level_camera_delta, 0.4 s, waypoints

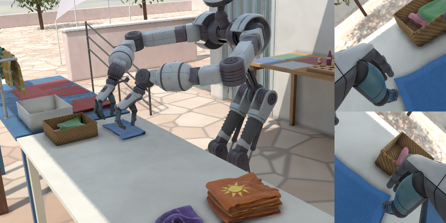R -369 671 2130, 6 100 5, -77 8 -64, 34, tips 22 31 153, 30 86 154, 6 85 154. L -238 665 1937, 2 100 3, 86 -3 51, 34, tips 22 -31 153, 29 -85 155, 6 -85 155. Base. Camera 747, -2 30 95, 100 5 0

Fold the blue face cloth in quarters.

R502498500499497500501t500499500i500501500m500501500 L509496500500500503501t500501500i500499500m500499500 B500500500
